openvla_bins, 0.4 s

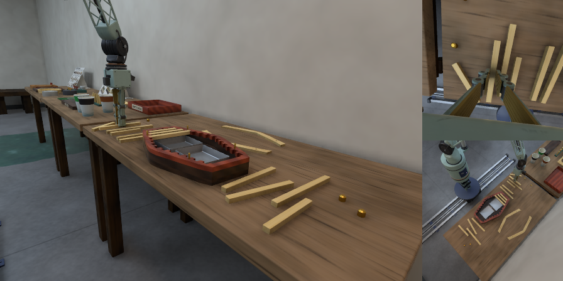R -438 -95 1173, -4 96 29, 67 24 -71, 17. Camera 307, 4 -96 -29

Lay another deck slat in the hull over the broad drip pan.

162 88 87 128 129 129 0
